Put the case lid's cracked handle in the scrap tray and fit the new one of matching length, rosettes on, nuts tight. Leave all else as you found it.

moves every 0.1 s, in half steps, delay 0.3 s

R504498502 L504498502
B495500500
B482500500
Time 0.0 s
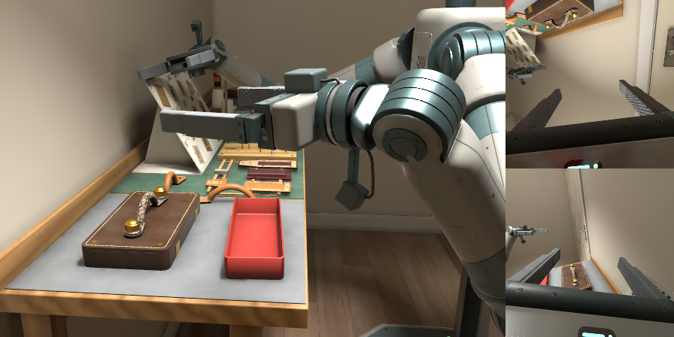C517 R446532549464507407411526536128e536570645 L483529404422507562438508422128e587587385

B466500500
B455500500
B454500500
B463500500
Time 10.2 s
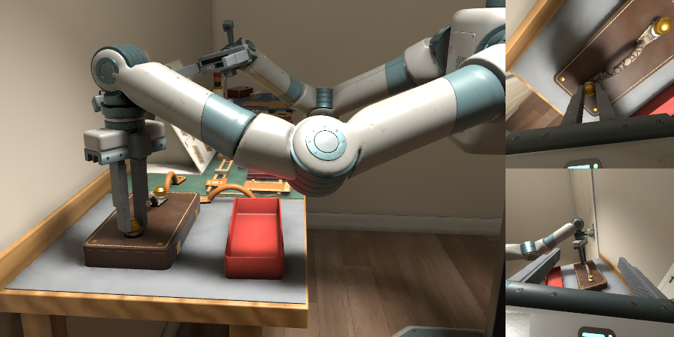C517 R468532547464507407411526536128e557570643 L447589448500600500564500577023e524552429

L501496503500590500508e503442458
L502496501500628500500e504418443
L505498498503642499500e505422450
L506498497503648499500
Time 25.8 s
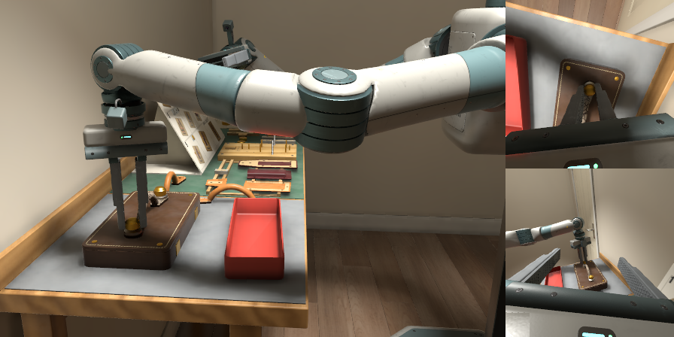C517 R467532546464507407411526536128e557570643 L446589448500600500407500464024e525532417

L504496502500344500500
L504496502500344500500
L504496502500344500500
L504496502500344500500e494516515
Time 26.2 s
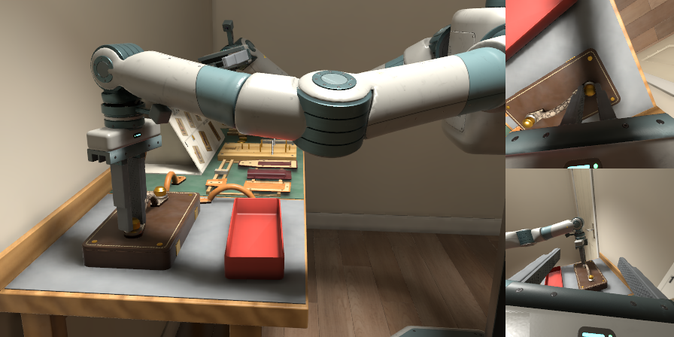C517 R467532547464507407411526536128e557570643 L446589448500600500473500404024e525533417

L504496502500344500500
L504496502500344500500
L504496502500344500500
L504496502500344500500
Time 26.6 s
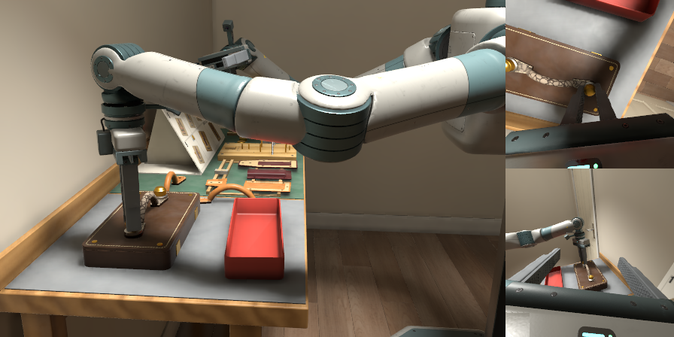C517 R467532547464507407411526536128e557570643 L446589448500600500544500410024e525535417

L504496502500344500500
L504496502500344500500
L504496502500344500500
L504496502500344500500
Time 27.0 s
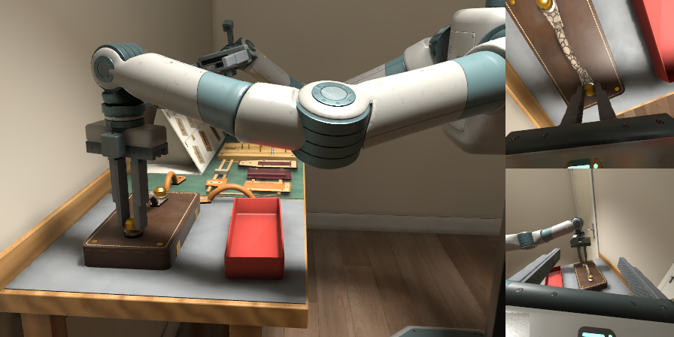C517 R467532547464507407411526536128e557570643 L447588448500600500598500481024e525538418

L504496502500352500500
L504496502500390500500
L504496502500434500500
hold
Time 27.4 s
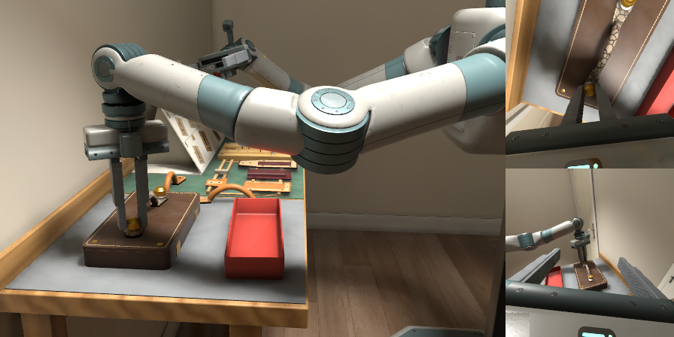C517 R467532547464507407411526536128e557570643 L447588448500600500581500559024e525540420

hold
hold
hold
L502496501500546500510e494500511
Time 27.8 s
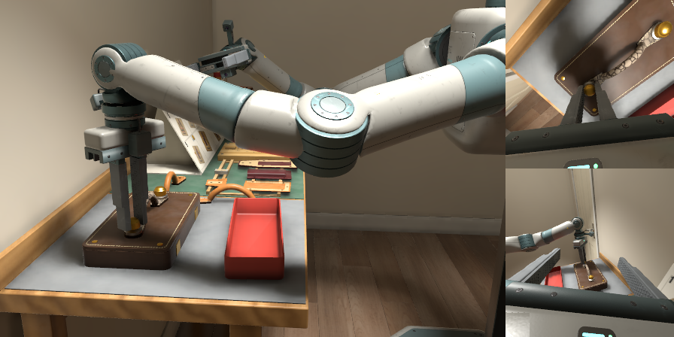C517 R467532547464507407411526536128e557570643 L447588448500600500561500579024e525541420

L502496501500592500507
L502496501500630500500
L503498499500646500500
L503498499500652500500
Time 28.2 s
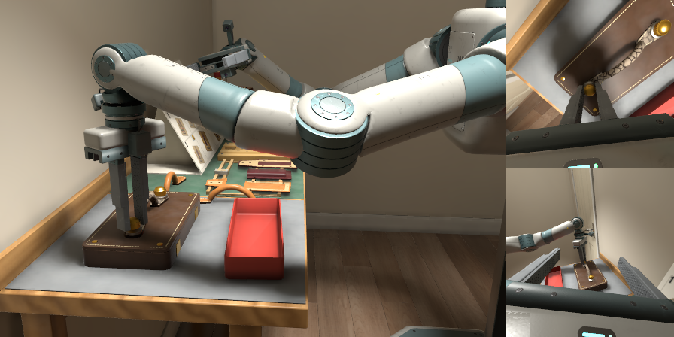C517 R468532547464507407411526536128e557570643 L447588448500600500574500568031e525541420

L503498499500656500500
L502498501500656500500
L502498501500656500500
L503496499500656500500
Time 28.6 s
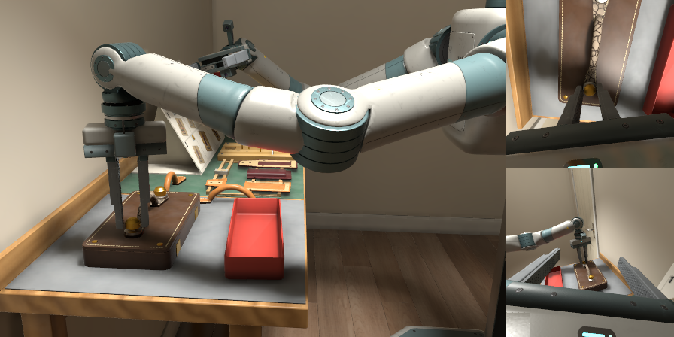C517 R468532547464507407411526536128e557570643 L446588448500600500600500496031e525538419

L503496499500656500500
L504498500500656500500
L504498502502656501500
L504498502502656501500
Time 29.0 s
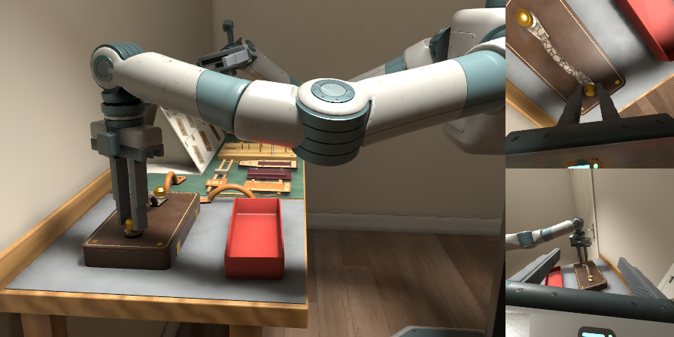C517 R468532547464507407411526536128e557570643 L446588448500600500572499431031e525536419

L502498501502656501500
L502498501500656500500
L502498501500656500500
L502496501500656500500
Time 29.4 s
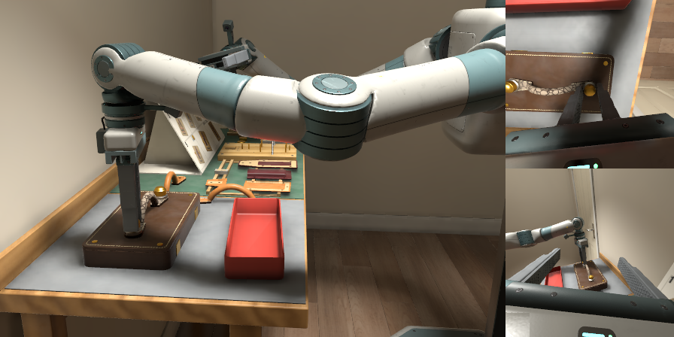C517 R468532547464507407411526536128e557570643 L447588448500600500498500400031e525534417

L502496501500656500500
L503496499500656500500
L503498499500656500500
L504498500500656500500
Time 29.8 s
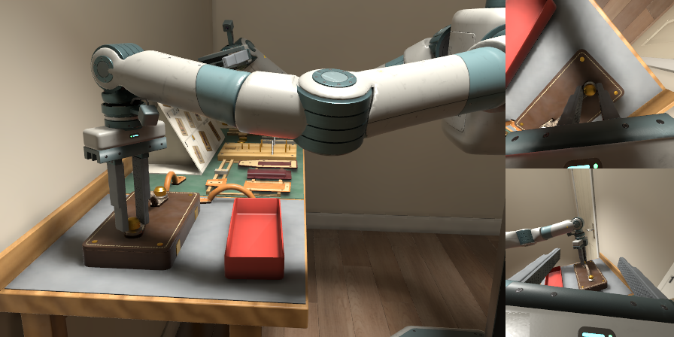C517 R468532547464507407411526536128e557570643 L447588448500600500425500434031e525532417

L504498502500656500500
L502496501500656500500
L502498501500650500500
L502496501500610500500
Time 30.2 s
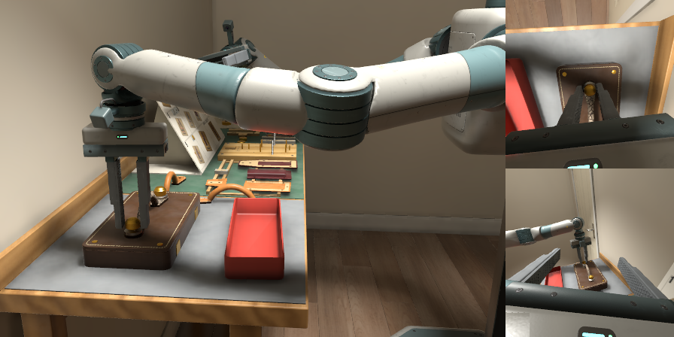C517 R468532547464507407411526536128e557570643 L447588448500600500402500520031e526530416

L504498502500558500481
L504498502500482500500
L504498502500420500500
L504498502500376500500
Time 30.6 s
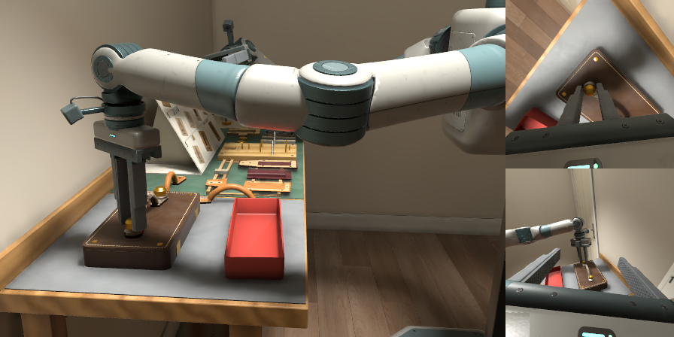C517 R468532547464507407411526536128e557570643 L447588448500600500434500575024e526529416

L504496502500356500500
L504496502500348500500
L504496502500346500500e495516513
L504496502500344500500
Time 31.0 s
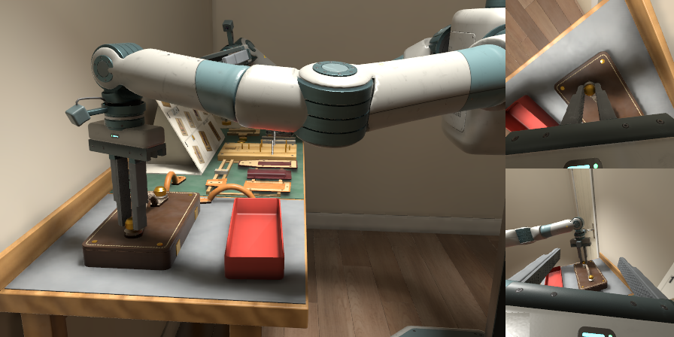C517 R467532547464507407411526536128e557570643 L447588448500600500410500544023e526530416

L502496501500344500500
L502496501500344500500
L502496501500344500500
L502496501500344500500
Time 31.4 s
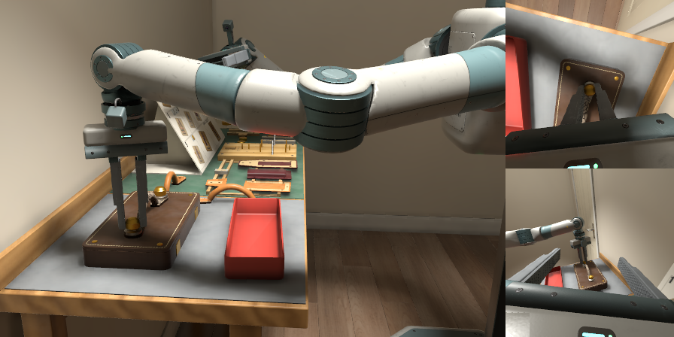C517 R467532546464507407411526536128e557570643 L447588448500600500407500464023e525531417

L504496502500344500500
L504496502500344500500
L504496502500344500500
L504494502500344500500
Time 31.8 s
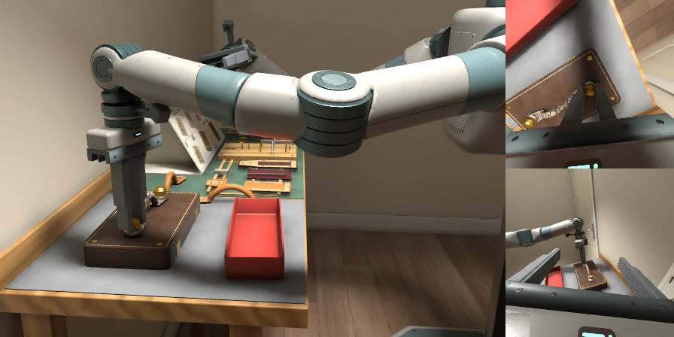C517 R468532547464507407411526536128e557570643 L446588448500600500463500407023e525533417

L504494502500344500500
L504494502500344500500
L504494502500344500500
L504494502498344499500
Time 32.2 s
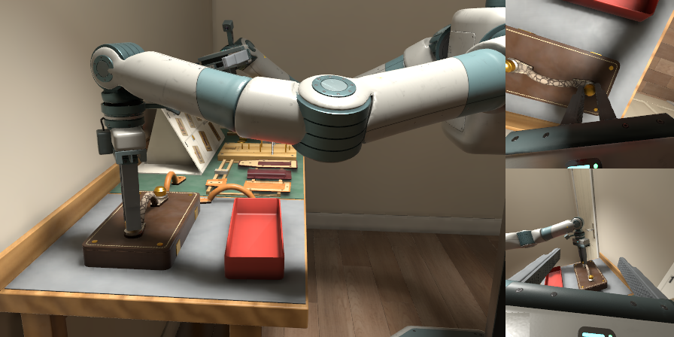C517 R467532547464507407411526536128e557570643 L446588448500600500543500410023e525535418

L504494502498344499500
L502494501500344500500e494520519
L502494501500344500500
L502494501500344500500
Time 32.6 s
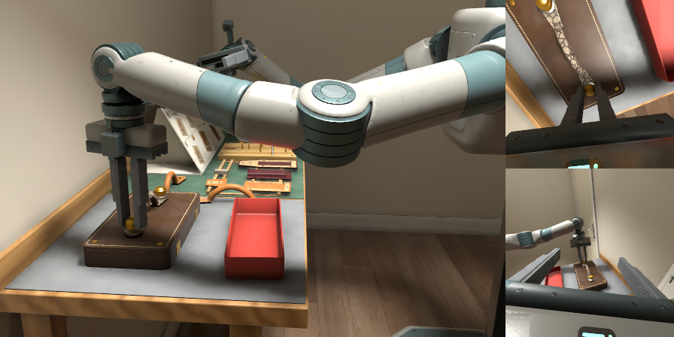C517 R467532546464507407411526536128e557570643 L447588448500600500595500470023e525537418

L504494502500350500500
L504496500500390500500
L504498500500434500500
hold
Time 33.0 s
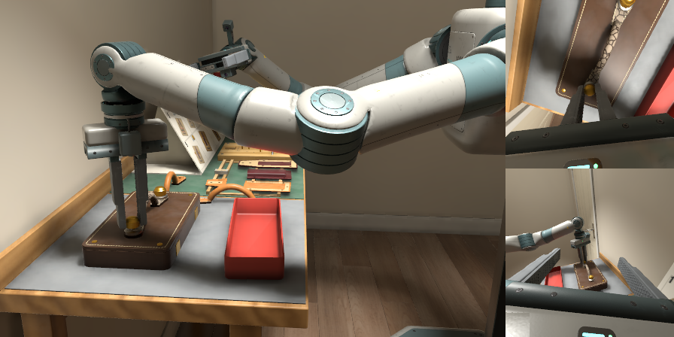C517 R468532547464507407411526536128e557570643 L446588448500600500581500558023e525540420

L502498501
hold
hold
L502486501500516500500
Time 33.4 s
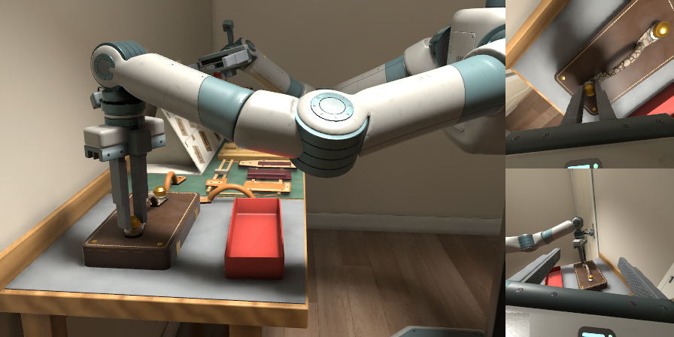C517 R467532547464507407411526536128e557570643 L447588448500600500562500579023e525541420

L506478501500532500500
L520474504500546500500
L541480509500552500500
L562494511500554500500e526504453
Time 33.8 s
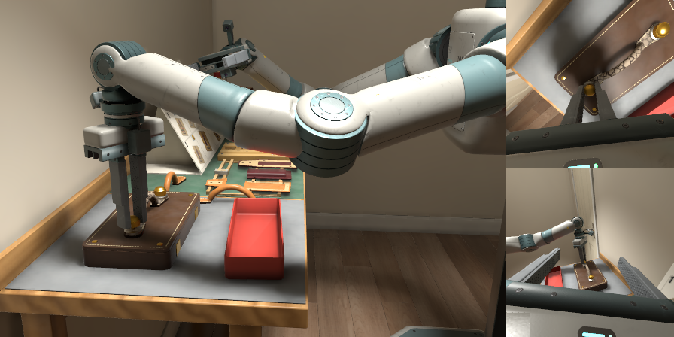C517 R467532547464507407411526536128e557570643 L447587448500600500566500575023e525540421

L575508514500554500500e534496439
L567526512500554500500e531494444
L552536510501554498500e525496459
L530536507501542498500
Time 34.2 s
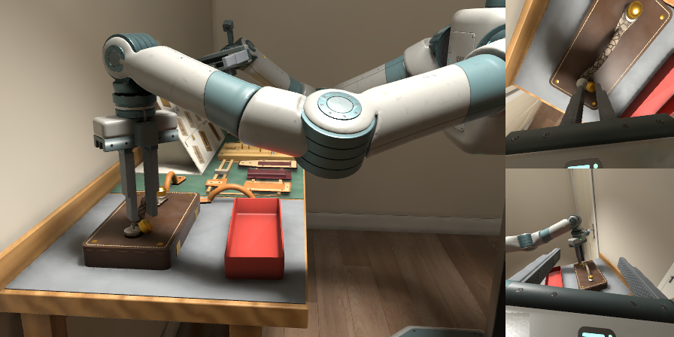C517 R468532547464507407411526536128e557570642 L453585449499600499584501554016e528540414

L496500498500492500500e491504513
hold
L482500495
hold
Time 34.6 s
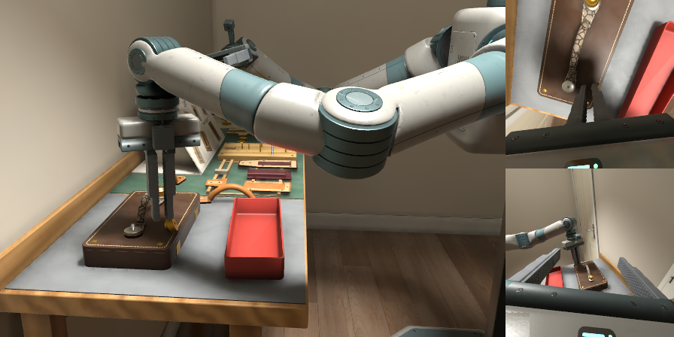C517 R468531547464507407410526536128e557570642 L459586451499600500594501534012e531538409

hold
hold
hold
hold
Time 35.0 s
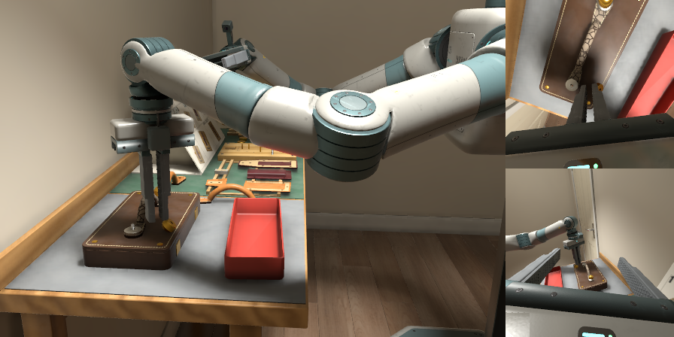C517 R467532546464507407411526536128e557570642 L457586450499600500590501544012e530539410

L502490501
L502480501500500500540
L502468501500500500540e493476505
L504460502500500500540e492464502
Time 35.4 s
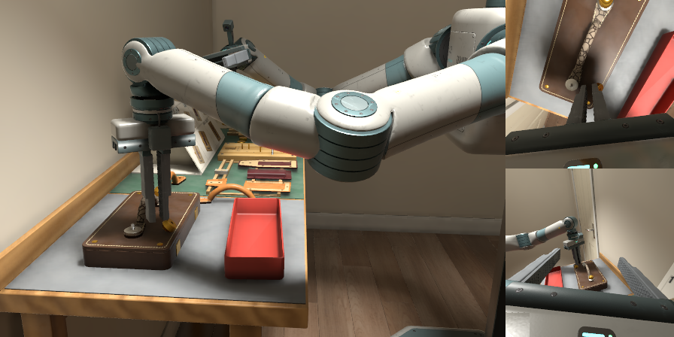C517 R468532547464507407411526536128e557570642 L457586450499600500590501545012e530539410

L504462500500500500522e493464501
L504468500
L503478499
hold
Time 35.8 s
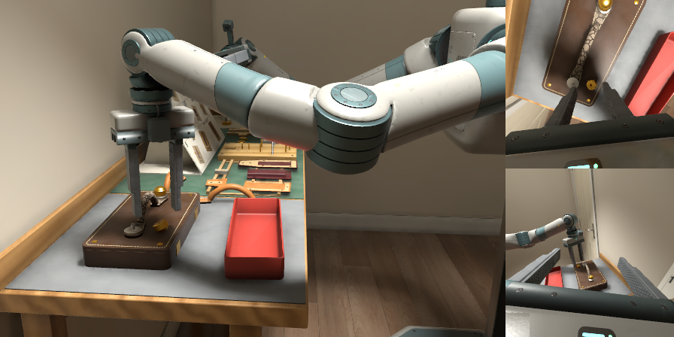C517 R468532547464507407411526536128e557570642 L457581450499600500590501545070e530535410

hold
hold
hold
hold
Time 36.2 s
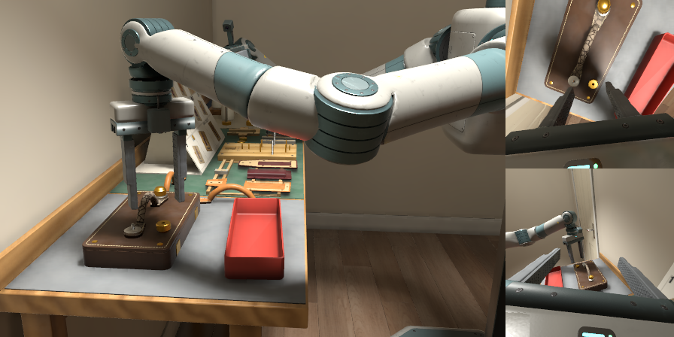C517 R468532547464507407411526536128e557570642 L457579450499600500590501545070e530533410

hold
hold
hold
hold
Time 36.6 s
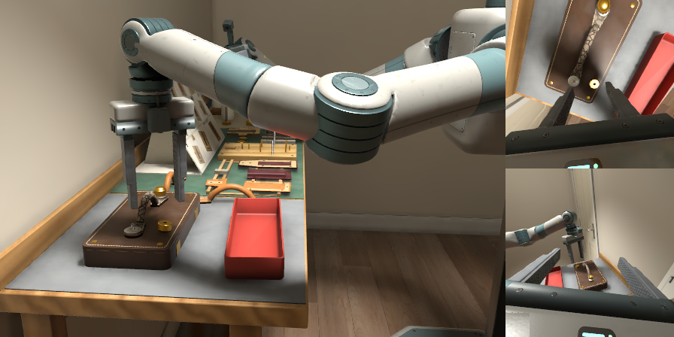C517 R468532547464507407411526536128e557570642 L457579450499600500590501544070e530533410

hold
L508498507478522511466
L513498514455542523500
L528498536435562531500e493480508
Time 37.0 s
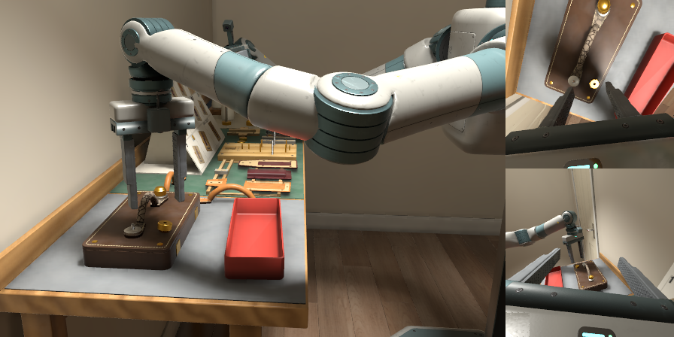C517 R468532547464507407411526536128e557570642 L457579450499600500590501544070e530533410

L541498554425568529500e482470524
L555500569419570524500
L562504575414566519500
L556518565413560514500e452476588
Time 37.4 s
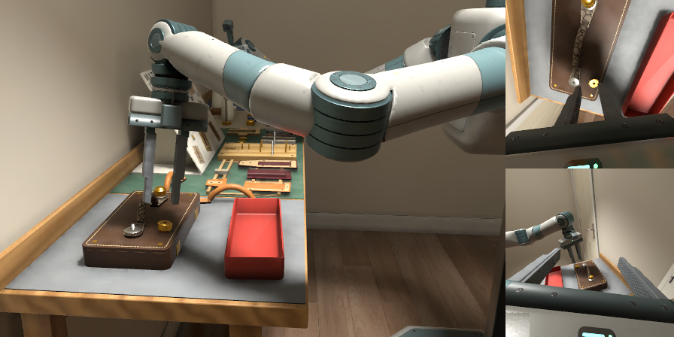C517 R467532546464507407411526536128e557570642 L459579452486597479596519523036e530532409

L542532548411554508500e450460600
L512536507407548504500e454450600
L482534463404544500500e464458585
L467528441412536497500e473472570
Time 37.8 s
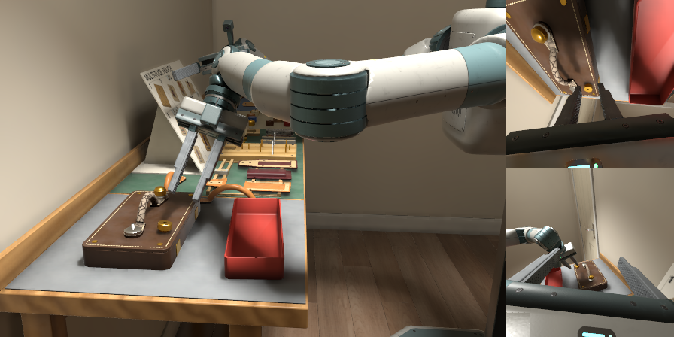C517 R468532547464507407411526536128e557570642 L468582464461574444592528472036e523527421

L463518439428526494500e482484554
L473508458452516496500e486494538
Le494498524
hold
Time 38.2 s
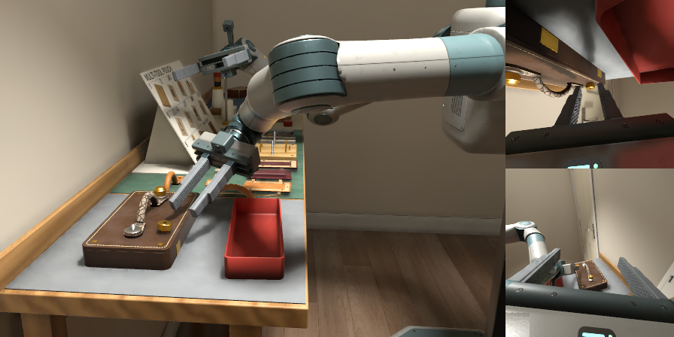C517 R468532547464507407411526536128e557570642 L466587459449545427584510447036e519522431

hold
hold
hold
hold
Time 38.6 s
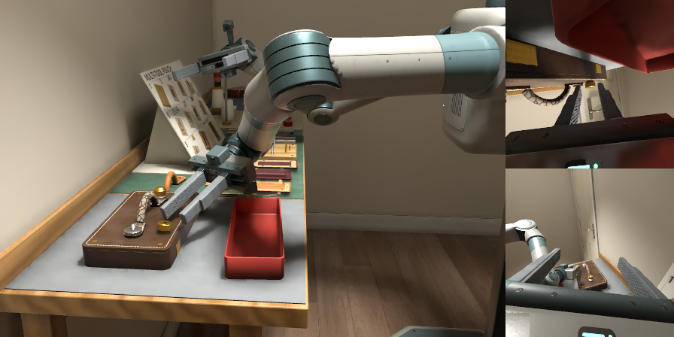C517 R468532547464507407411526536128e557570642 L463587455445534424581500442036e517521436

L492504482496500503500e498496508
L482510467492500507500e497492510
Re499498497 L480512462e497490510
L483510468
L490506481
L497502489
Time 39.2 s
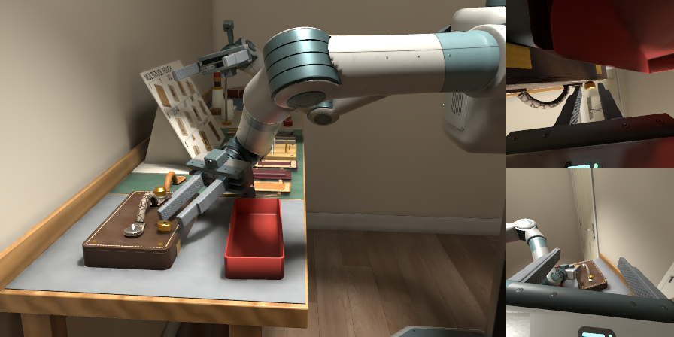C517 R468532547464507407411526536128e558569642 L460589452445531423581500442036e517520436

hold
L501498498500500500464
L503498499
hold
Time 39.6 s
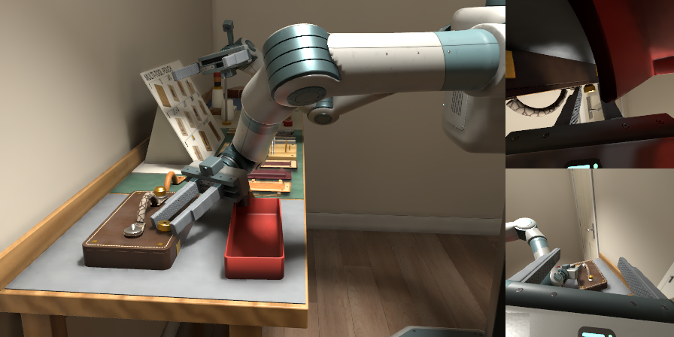C517 R468532547464507407411526536128e558569643 L459590449444530422581500442036e517519436

hold
hold
hold
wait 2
L501500498
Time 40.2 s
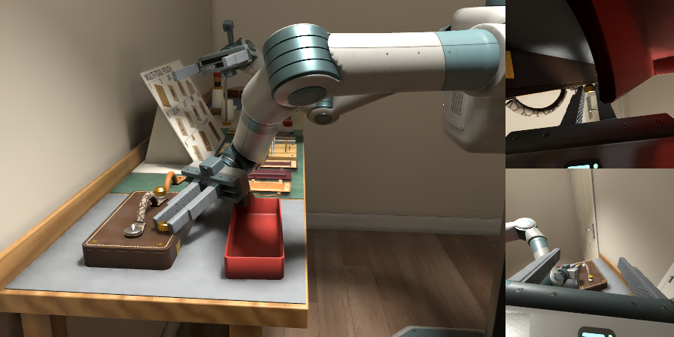C517 R468532547464507407411526536128e558569643 L459590449444530422581500442023e517519436

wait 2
L501494498
L501488498
L501480498
L502474501506500501500
L501480503538502510500
L500488509577504517500
L498492508608504523500e573480337
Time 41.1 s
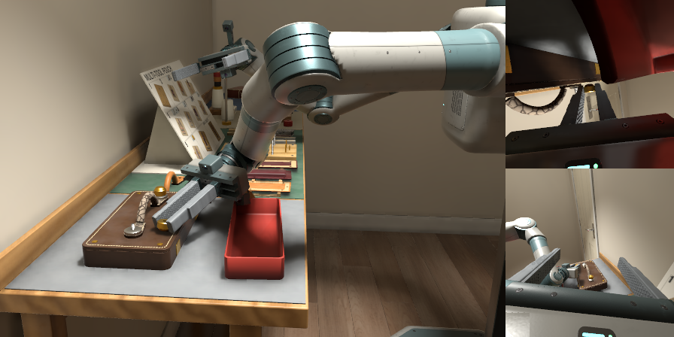C517 R467532547464507407411526536128e558569643 L459588449444530423581500442023e517518435

L497492510624502523500e598488314
L496492507633498520500e618506309
L495490504635496515500e636518315
L496490500637492512500e646534329
